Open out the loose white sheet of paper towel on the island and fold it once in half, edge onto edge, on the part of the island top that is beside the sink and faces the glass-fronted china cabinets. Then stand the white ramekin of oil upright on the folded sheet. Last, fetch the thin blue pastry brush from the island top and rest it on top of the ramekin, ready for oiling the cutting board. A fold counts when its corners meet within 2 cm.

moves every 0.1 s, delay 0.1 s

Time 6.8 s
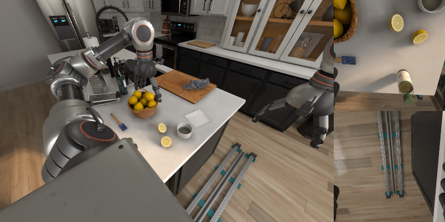C541 R592575314500600500434500575126t500425645i523574647m500574647r477574647e614513234 L480578372500600500566500425126t500576645i523426647m500426647r477426647e407556359 E548541

hold
R500498500 L500498500e500498500
R500493500e500493500 L500493500e500493500
R500486500e500486500 L500486500e500486500
R500480500e500481500 L500480500e501482500
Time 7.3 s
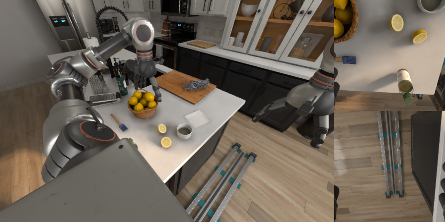C541 R592574314500600500434500575126t500425645i523574647m500574647r477574647e613513233 L480578372500600500566500425126t500576645i523426647m500426647r477426647e407556359 E548541

R500475500e499478500 L500475499e502480501
R500476500e499478500 L500476500e501479501
R500477500e500478500 L500477500e500478500
R500479500e500479500 L500479500e499478500
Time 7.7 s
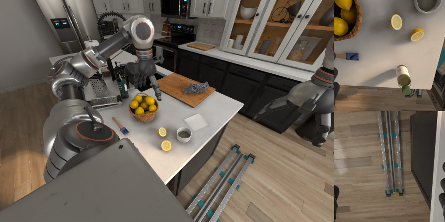C541 R592573314500600500434500575126t500425645i523574647m500574647r477574647e613512234 L480576372500600500566500425126t500576645i523426647m500426647r477426647e407556360 E548541

R500480500e500480500 L500480500e499479500
R500481500e500480500 L500480500e500481500
R500481500e500480500 L500480500e500481500
R500480500e500480500 L500480500e500480500
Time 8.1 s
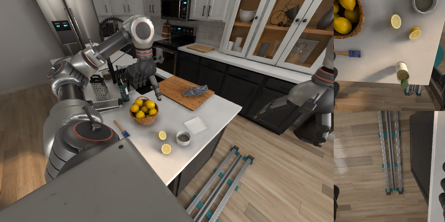C541 R592573314500600500434500575126t500425645i523574647m500574647r477574647e613512234 L480576372500600500566500425126t500576645i523426647m500426647r477426647e407556360 E548541

R500480500e500480500 L500480500e500481500
R500481500e500480500 L500481500e500481500
R500482500e501481500 L500482500e500481500
R500484500e501482500 L500484500e499481499
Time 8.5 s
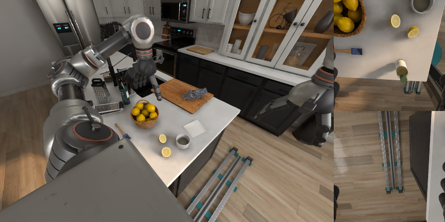C541 R592573314500600500434500575126t500425645i523574647m500574647r477574647e613512234 L480576372500600500566500425126t500576645i523426647m500426647r477426647e407556360 E548541

R500490500e501486500 L500490500e497483498
hold
hold
hold
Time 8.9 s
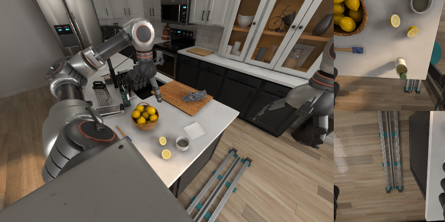C541 R592575314500600500434500575126t500425645i523574647m500574647r477574647e614513234 L480578372500600500566500425126t500576645i523426647m500426647r477426647e407556359 E548541

hold
hold
B501500501
B505500506
B511500513
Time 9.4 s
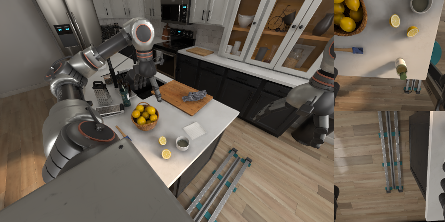C541 R592575314500600500434500575126t500425645i523574647m500574647r477574647e613513234 L480578372500600500566500425126t500576645i523426647m500426647r477426647e407556359 E548541

B518500522
B525500529
B532499537
B538498544
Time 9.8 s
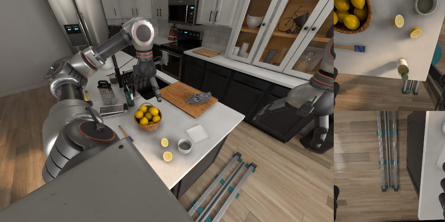C541 R593574314500600500434500575126t500425645i523574647m500574647r477574647e615513237 L480578372500600500566500425126t500576645i523426647m500426647r477426647e406556359 E548541

B544497550
B550495555
B555492561
B559488565
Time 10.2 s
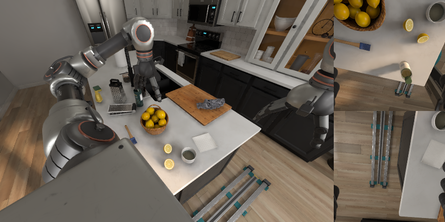C541 R593574314500600500434500575126t500425645i523574647m500574647r477574647e616513239 L480578372500600500566500425126t500576645i523426647m500426647r477426647e406556359 E548541

B562484568
B565480571
B566477574
B566473575
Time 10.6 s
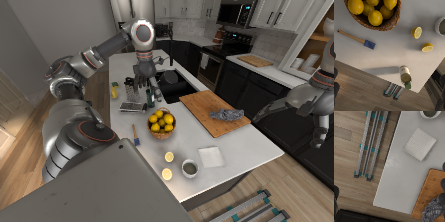C541 R592575314500600500434500575126t500425645i523574647m500574647r477574647e613513234 L480578372500600500566500425126t500576645i523426647m500426647r477426647e406556359 E548541

B563468575
B561465574
B558463572
B553461570
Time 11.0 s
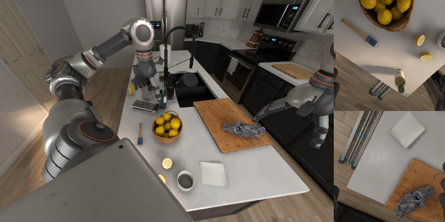C541 R592575314500600500434500575126t500425645i523574647m500574647r477574647e617513237 L480578372500600500566500425126t500576645i523426647m500426647r477426647e406556357 E548541

B548461567
B543462563
B537463558
B531465553
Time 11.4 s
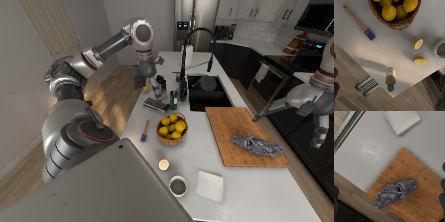C541 R592575314500600500434500575126t500425645i523574647m500574647r477574647e615513236 L480578372500600500566500425126t500576645i523426647m500426647r477426647e406556357 E548541

B525469547
B521473540
B516477532
B512482525
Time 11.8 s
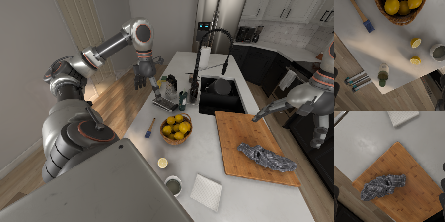C541 R592575314500600500434500575126t500425645i523574647m500574647r477574647e613513234 L480578372500600500566500425126t500576645i523426647m500426647r477426647e406556359 E548541

B508488518
B504493510
hold
hold
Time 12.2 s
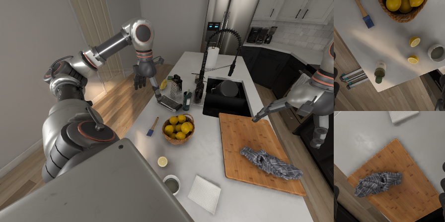C541 R592575314500600500434500575126t500425645i523574647m500574647r477574647e613513234 L480578372500600500566500425126t500576645i523426647m500426647r477426647e406556359 E548541

hold
hold
hold
E499501
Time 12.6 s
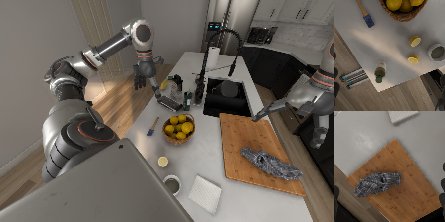C541 R592574314500600500434500575126t500425645i523574647m500574647r477574647e614513234 L480578372500600500566500425126t500576645i523426647m500426647r477426647e407556359 E548541

E484507
E455519
E422534
E400544
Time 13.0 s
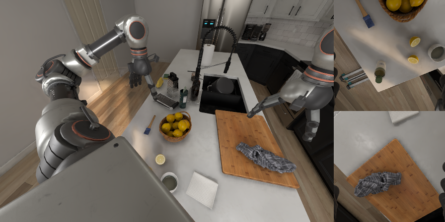C544 R583574324500600500427500568126t500425645i523574647m500574647r477574647e613512246 L466577370500600500573500432126t500576645i523426647m500426647r477426647e394555349 E542544

E395546
E412539
E443525
hold
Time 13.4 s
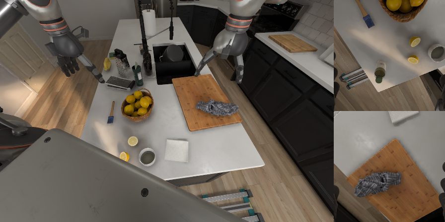C554 R543571350500600500407500536126t500425645i523574647m500574647r477574647e599509288 L417574348500600500593500464126t500576645i523426647m500426647r477426647e358552303 E521554

hold
hold
hold
hold
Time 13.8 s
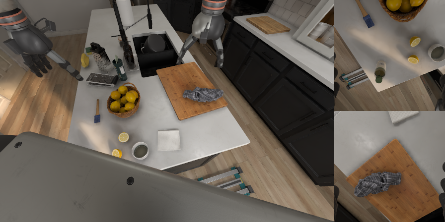C556 R531570354500600500404500526126t500425645i523574647m500574647r477574647e593508298 L406573340500600500596500474126t500576645i523426647m500426647r477426647e351551289 E515556

hold
R504506497500494500500 L507505497500502500500
R508513494500486500500 L516511493500505500500
R514520491500478500500 L527517489500508500500
R519526488500471500500 L536522486500511500500
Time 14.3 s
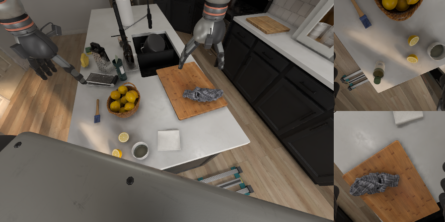C556 R535575351500600500400500507126t500425645i523574647m500574647r477574647e598511298 L412578337500600500594500467126t500576645i523426647m500426647r477426647e353554292 E515556

R522531486500468500500 L541526484500512500500e510517521
R522531486500467500500 L542528483500512500500e510513521
R521531486500466500500 L542528482500513499500e514513524
R520531485499466500500 L541528481499513499500e518515528
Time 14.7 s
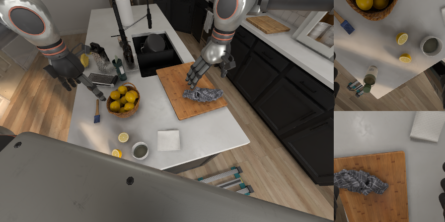C556 R544589345500600501409500458126t500425645i523574647m500574647r477574647e609518296 L430589330500600501587501450126t500576645i523426647m500426647r477426647e358561302 E515556

R520530485499466500500 L541528482499513500500e522516532
R520531486500467500500 L542528482500513500500e524513533
R519532486500467500500 L543527483500513499500e528509533
R519532485500466500500 L542527482500513499500e532512533
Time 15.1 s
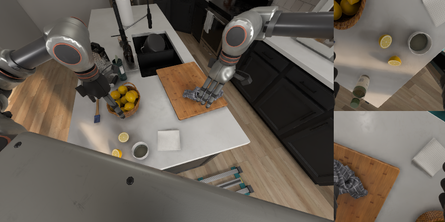C556 R552602339500600500441500419126t500425645i523574647m500574647r477574647e619527293 L448602322499600501575501434126t500576645i523426647m500426647r477426647e369567316 E515556

R517532484500466500500 L541528482500513499500e537513533
R515532484500466500500 L541528482499513499500e541513532
R514532485500466500500 L541528482499512500500e544510532
R513532486500467500500 L541529483500513500500e548515528
